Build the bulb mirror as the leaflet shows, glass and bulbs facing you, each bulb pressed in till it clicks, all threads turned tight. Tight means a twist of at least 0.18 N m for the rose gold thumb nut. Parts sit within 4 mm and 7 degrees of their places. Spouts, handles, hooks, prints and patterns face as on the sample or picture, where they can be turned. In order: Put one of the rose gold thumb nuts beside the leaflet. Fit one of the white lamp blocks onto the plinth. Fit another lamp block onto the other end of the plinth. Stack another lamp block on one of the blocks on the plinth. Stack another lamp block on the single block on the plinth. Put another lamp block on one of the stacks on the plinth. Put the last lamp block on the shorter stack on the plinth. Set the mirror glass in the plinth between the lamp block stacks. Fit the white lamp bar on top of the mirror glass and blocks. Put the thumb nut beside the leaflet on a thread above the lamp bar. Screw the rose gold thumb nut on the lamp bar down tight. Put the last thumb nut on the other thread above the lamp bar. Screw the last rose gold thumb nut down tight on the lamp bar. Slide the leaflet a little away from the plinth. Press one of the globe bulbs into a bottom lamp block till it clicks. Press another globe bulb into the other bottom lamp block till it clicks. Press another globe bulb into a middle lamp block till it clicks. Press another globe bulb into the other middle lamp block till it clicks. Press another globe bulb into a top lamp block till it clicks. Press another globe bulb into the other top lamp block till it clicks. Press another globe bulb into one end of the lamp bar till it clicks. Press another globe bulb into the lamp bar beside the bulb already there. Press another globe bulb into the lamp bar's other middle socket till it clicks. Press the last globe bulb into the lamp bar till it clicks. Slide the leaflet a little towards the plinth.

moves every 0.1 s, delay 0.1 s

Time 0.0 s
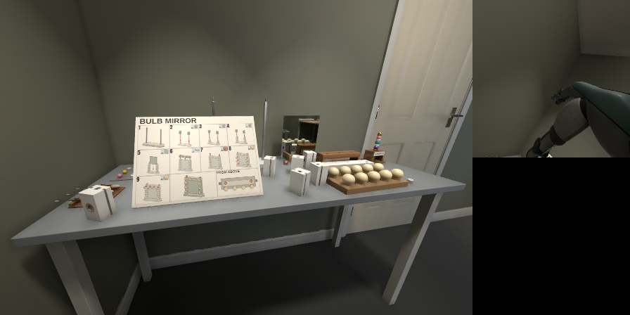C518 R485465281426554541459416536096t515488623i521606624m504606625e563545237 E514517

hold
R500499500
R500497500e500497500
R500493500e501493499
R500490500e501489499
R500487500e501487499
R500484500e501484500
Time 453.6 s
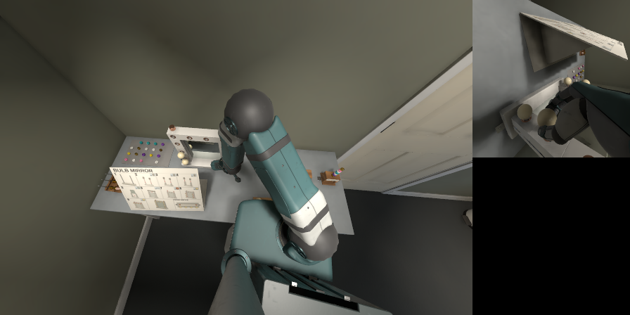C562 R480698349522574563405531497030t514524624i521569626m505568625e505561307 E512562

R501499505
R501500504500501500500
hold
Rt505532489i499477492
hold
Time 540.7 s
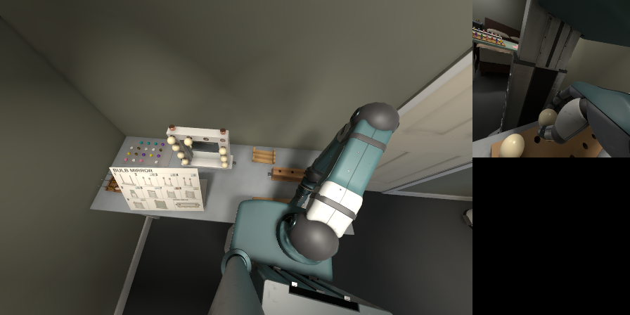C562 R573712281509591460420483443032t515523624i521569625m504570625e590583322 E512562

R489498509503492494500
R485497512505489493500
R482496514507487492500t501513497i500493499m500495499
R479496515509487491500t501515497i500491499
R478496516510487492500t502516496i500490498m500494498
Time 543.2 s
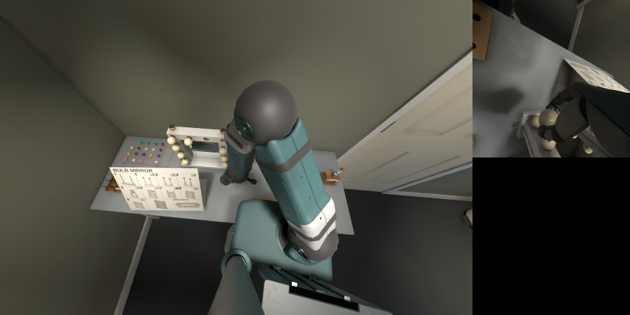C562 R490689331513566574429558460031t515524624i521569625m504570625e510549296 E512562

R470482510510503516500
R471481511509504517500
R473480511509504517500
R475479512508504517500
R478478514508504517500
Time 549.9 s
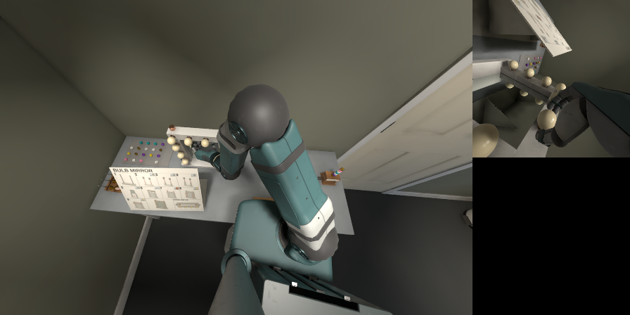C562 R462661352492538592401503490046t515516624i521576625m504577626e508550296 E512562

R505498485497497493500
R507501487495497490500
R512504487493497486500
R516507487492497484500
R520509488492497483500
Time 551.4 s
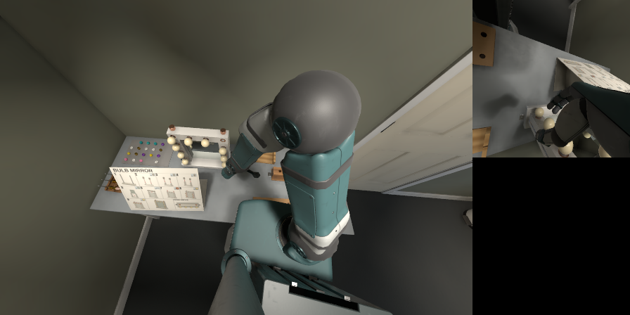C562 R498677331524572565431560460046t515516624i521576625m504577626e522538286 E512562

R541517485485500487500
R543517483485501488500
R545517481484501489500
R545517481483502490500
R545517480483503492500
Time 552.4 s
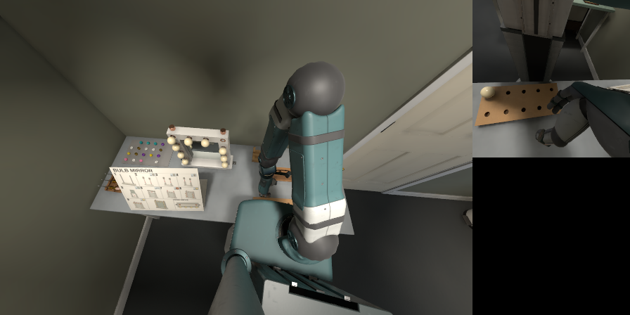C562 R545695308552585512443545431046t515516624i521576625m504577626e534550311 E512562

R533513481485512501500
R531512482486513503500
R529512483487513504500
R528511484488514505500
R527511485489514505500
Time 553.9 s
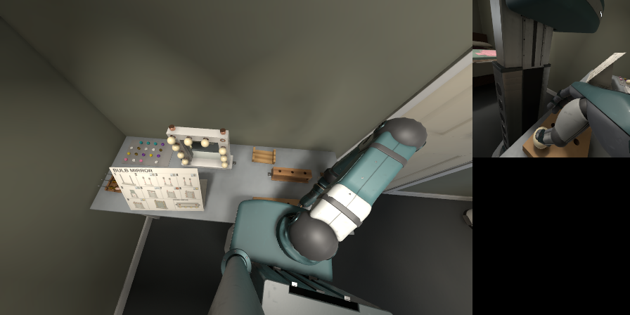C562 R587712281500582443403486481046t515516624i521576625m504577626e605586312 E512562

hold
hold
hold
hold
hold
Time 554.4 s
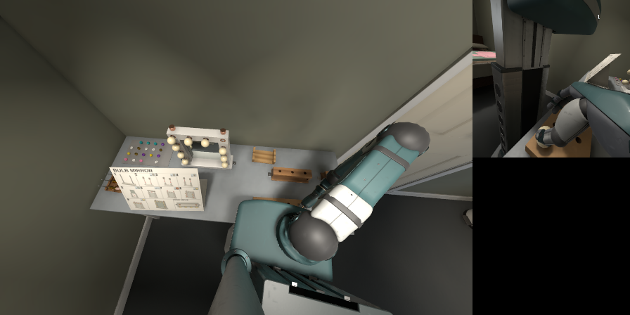C562 R588712280497582443403484483046t515516624i521576625m504577626e608588310 E512562

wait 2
R500504500
R500509500499500500500
R500516501
R499521501
R499521500
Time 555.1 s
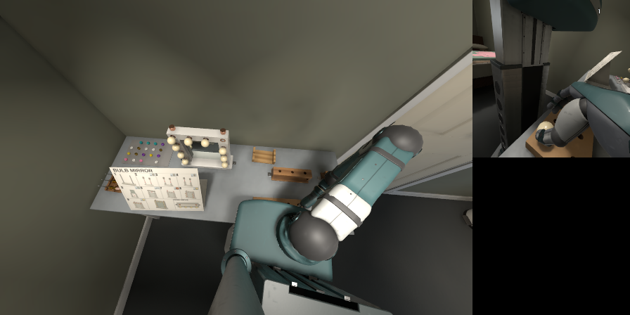C562 R588717280497581442403484483046t515516624i521576625m504577626e608592311 E512562

R500519500
R500515500
R500510500
hold
R500501500
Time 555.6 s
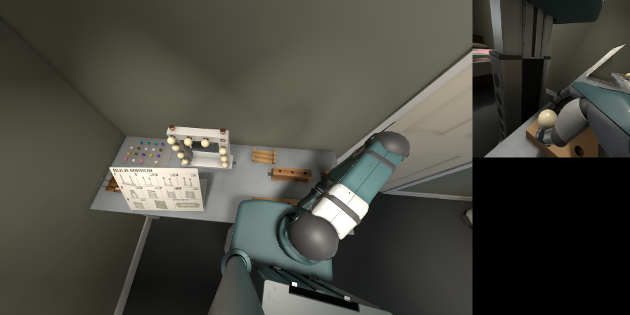C562 R587725280497581442403484483046t515516624i521576625m504577626e609601312 E512562

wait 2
Rt500506500i500495500m500494499
hold
Rm500495500
Rt500504500i500496500m500496500
Rt500499500i500496500m500496500
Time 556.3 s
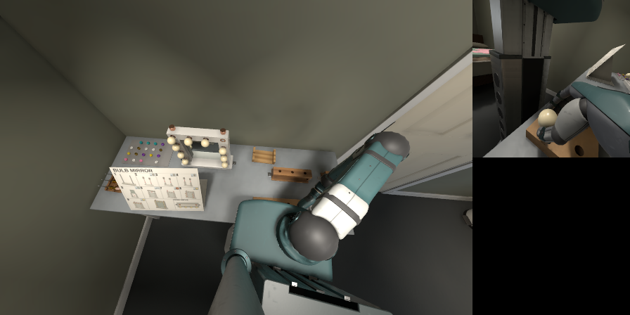C562 R588725280497582442403484483036t515521624i521572625m504572625e610601312 E512562

Ri501500500m501500500
Rt501507499i500497499m500499499
Rt501515497i500494498m500498499
Rt502519496i499489498m500495499
Rt501517496
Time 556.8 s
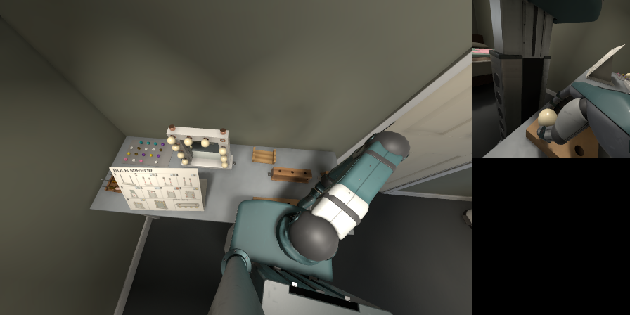C562 R588725280497582442403484483033t515523624i521570625m504571625e609601312 E512562

Ri500488497m500493498
Rt501516496i500487497
hold
Rt502517496i499488497
hold
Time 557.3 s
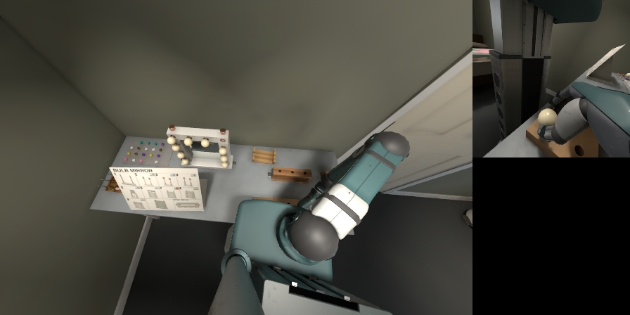C562 R588725280497582442403484483031t515523624i522570625m504570625e610601312 E512562

hold
R500497500
R500493500
R500487500
R499483500
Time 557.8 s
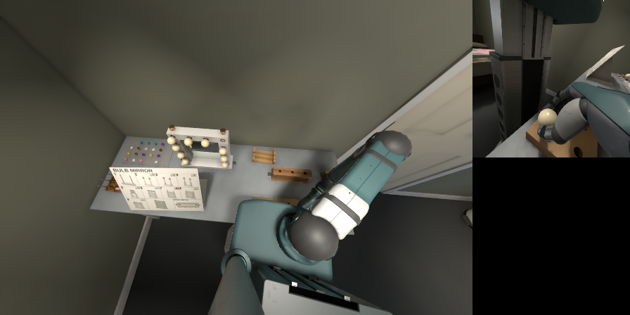C562 R588723280497582442403484483031t515523624i521570625m503570625e609599312 E512562

R499479500
R500479500500500500500
R500484500
R500490500
R500495500
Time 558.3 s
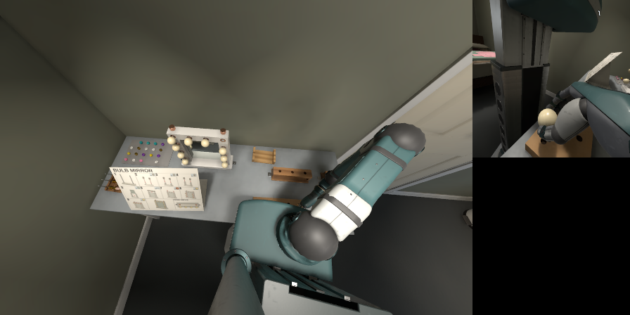C562 R587713280497582443403485483031t515523624i521570625m503570625e608590311 E512562

hold
hold
hold
R498499502500499499500
R495498504501497498500
R491496507502494496500
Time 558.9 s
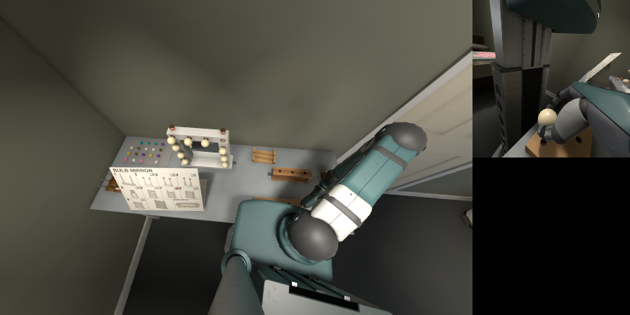C562 R587713281498582442403485482031t515523624i521570625m503570625e607588311 E512562

R487494510503492493500
R482491513504490491500
R478490515505487491500
R476489517506486491500
R476489517507486490500
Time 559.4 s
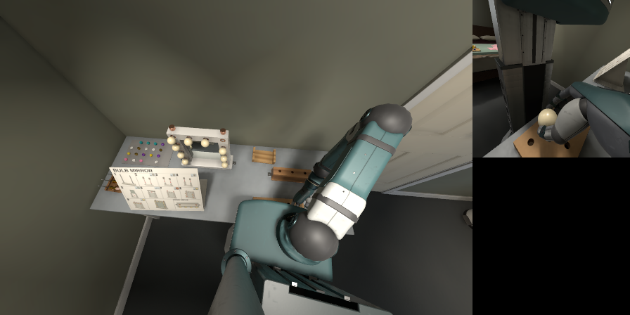C562 R580709287518584449406499465031t515523624i521570625m503570625e592579320 E512562

R476488516509486491500
R476488516509487492500
R475488517510487493500t501517496m501495499
R474488518512487493500
R473487518513488494500
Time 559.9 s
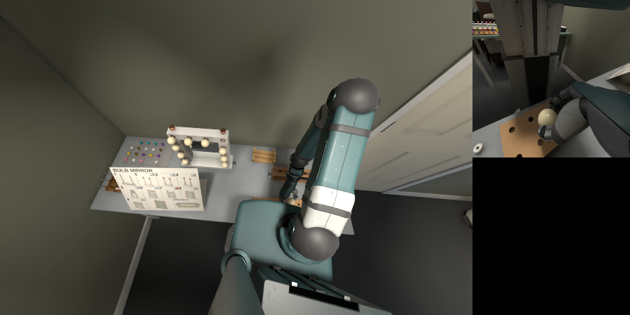C562 R567703297543585470420521444031t515523624i521570625m504570625e564566324 E512562

R472486519514489495500
R470485520515489497500
R469485521516490498500
R467484522517492499500
R466483522517493501500
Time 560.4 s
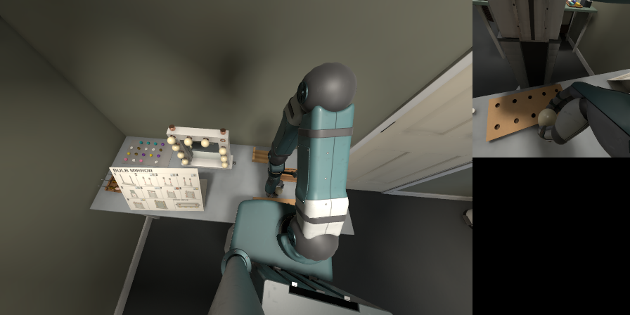C562 R550695309554584504435544438031t515523624i521570625m504570625e540552314 E512562

R465483523517495503500
R465483524518496504500
R464482525518498506500
R463482524518499507500
R462482523517499509500
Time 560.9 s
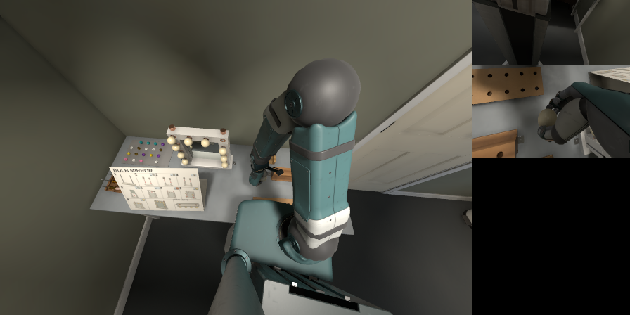C562 R530686322548580535438560450031t515523624i521570625m504570625e530542298 E512562

R461482522516500510500
R461482520516501511500
R462482519515502512500
R463482517514502513500
R464483516514502513500
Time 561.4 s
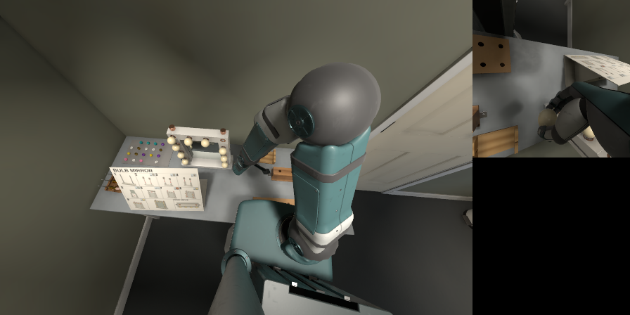C562 R509676335535574558426560469031t515523624i521570625m504570625e528537288 E512562

R465483515513502514500
R467483514513502514500
R469484513512501515500
R471485511511501514500
R476488509509501513500
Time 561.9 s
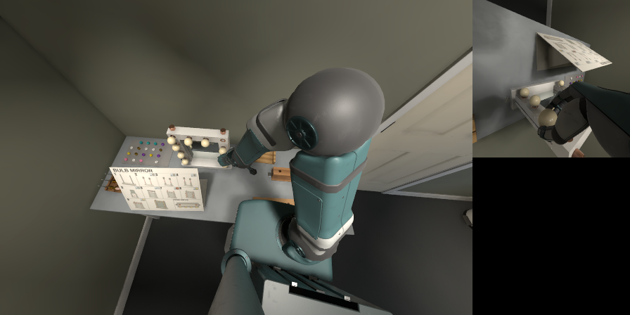C562 R491666344520565574412544485031t515523624i521570625m504570625e526536284 E512562

R481490506508501511500
R487493504505500507500
R493496502503500504500
R497498500
hold
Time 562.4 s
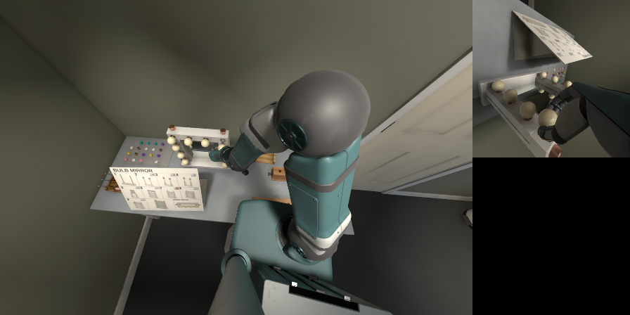C562 R481661348511558581405530491031t515523624i521570625m504570625e523537284 E512562

hold
R500500500
Rt502521494i500486496m500493498
Rt503529491i499480494m500490497
Rt503530490
Rt504531489i499478493m501489496
hold
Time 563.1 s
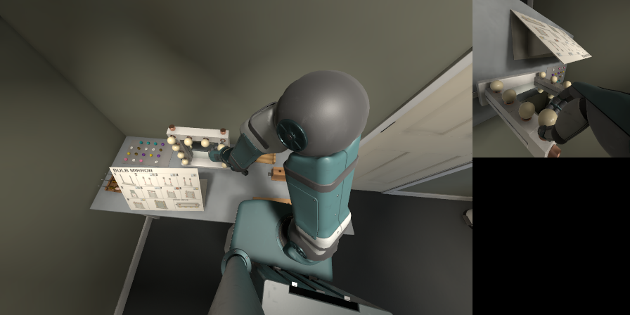C562 R481661347510558581405530491030t515524624i521569625m504569625e523537284 E512562

hold
R500500503
R500500505501501500500
R501500505
R501500505
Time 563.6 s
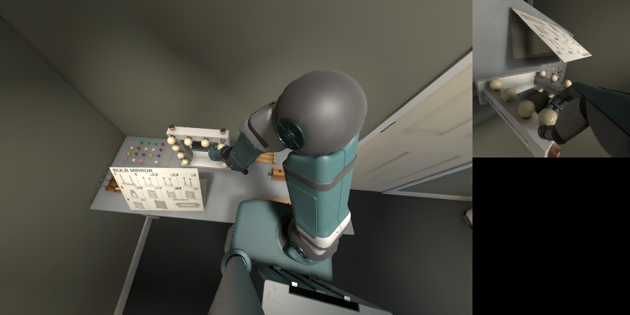C562 R481661349511557581405530491030t515524624i522569625m504569625e523537285 E512562

R501500504500501500500
R501500503
R500499503
hold
R500500500
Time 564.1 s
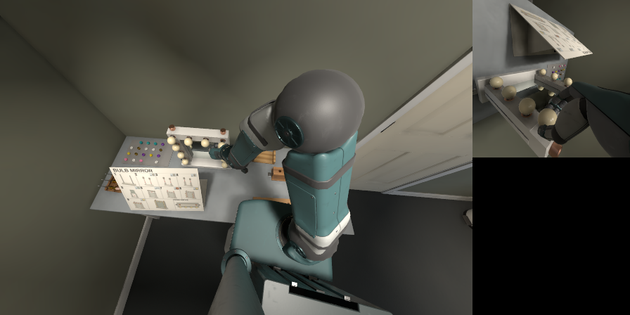C562 R481661351512557581405530492030t515524624i522569625m504569625e523538286 E512562

hold
R500500500
R500500502
R500499504500501500500
R500500507
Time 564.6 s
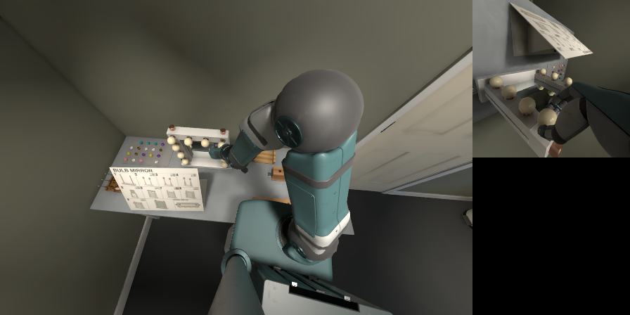C562 R481661351512557581405530493030t515524624i522569625m504569625e523538286 E512562

R500500508500501500500
R500500507500501500500
R500500507
hold
R500500506
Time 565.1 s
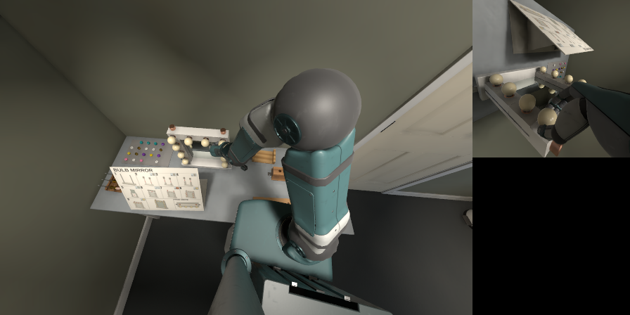C562 R482661354513557581405530494030t516524624i523569625m504569625e523538288 E512562

hold
R500501506
hold
R500501504
R500500501
R500500499
R500500498
R500500497500499500500
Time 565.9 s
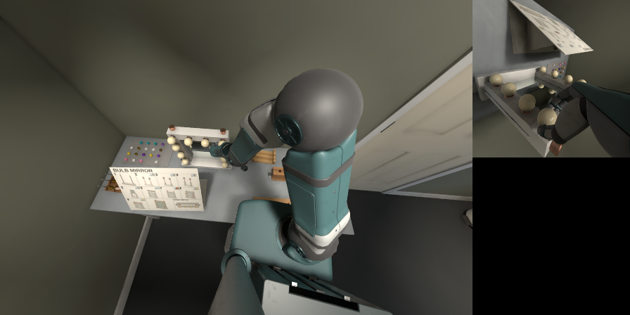C562 R482661353513558581405530494030t516524624i523569625m504569625e523538287 E512562

hold
R500500498
R499500498500500500500
Rt503524493i498483495m500493498
Rt501509499i499494499m500498500
R500500499t500499500i500501500m500501500
R500500500t500498500i501504500m500504500
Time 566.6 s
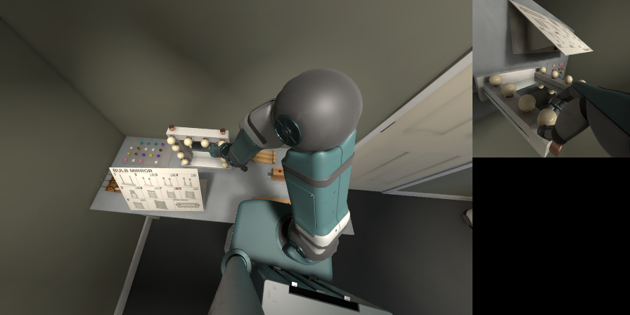C562 R481661353512557581405530494031t515523624i522569625m504569625e523538286 E512562

R500500501t500496500i501506500m500506500
R500500501t500494500i500508500m500509500
Rt500494500i499504500m500505500
R501500501t500497500i498502500
Rt500500499
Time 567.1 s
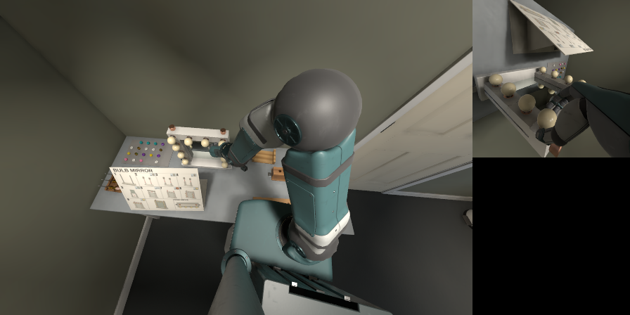C562 R481661353513557581405530494046t515517624i523577625m504577625e523538287 E512562

Rt500501500
hold
hold
R500498495t500505500i500495500m500495500
R499495491500499500500
R498493487499498500500
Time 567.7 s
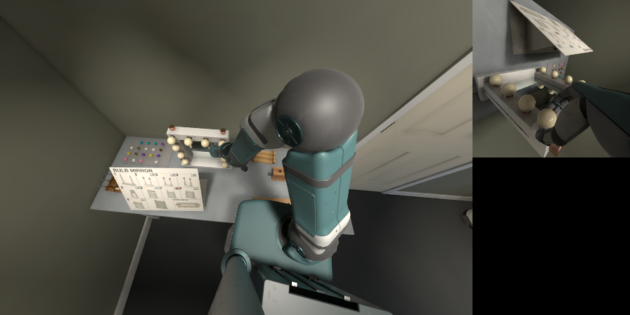C562 R482660352512557581405530493042t515518624i521575625m504575625e523538286 E512562

R498492486498499501500t500507499i500496499
R496493489495502503500t500501500i500499500
R494495492491506505500t500506499i500496499m500497499
R490495494488509506500t500498500i500501500m500499500
R487495493487510506500
